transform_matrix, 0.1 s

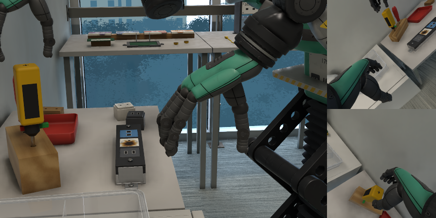R 662 -6 253, 0 0 -100, 100 9 0, 66, tips 15 7 125, 21 87 125, 4 87 125, -12 88 122, -28 90 109. L 443 291 161, 0 0 -100, -91 41 0, 80, tips 15 1 125, 21 -94 126, 4 -94 126, -12 -95 122, -28 -96 107. Base. Camera 690 822 394, -31 -90 -30, -94 33 -1
right matrix: -0.086 0.996 0.004 0.662 0.996 0.086 -0.002 -0.006 -0.002 0.004 -1.000 0.253; gripper: 0.066; thumb: 0.015 0.007 0.125; index: 0.021 0.087 0.125; middle: 0.004 0.087 0.125; ring: -0.012 0.088 0.122; little: -0.028 0.090 0.109
left matrix: -0.406 -0.914 0.001 0.443 -0.914 0.406 -0.003 0.291 0.002 -0.002 -1.000 0.161; gripper: 0.080; thumb: 0.015 0.001 0.125; index: 0.021 -0.094 0.126; middle: 0.004 -0.094 0.126; ring: -0.012 -0.095 0.122; little: -0.028 -0.096 0.107
base: 0.000 0.000 0.000

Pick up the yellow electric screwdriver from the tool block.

right matrix: -0.103 0.995 0.005 0.662 0.995 0.103 -0.002 -0.008 -0.002 0.004 -1.000 0.238; thumb: 0.015 0.007 0.124
left matrix: -0.406 -0.914 0.000 0.443 -0.914 0.406 -0.003 0.291 0.002 -0.002 -1.000 0.161; middle: 0.004 -0.095 0.126
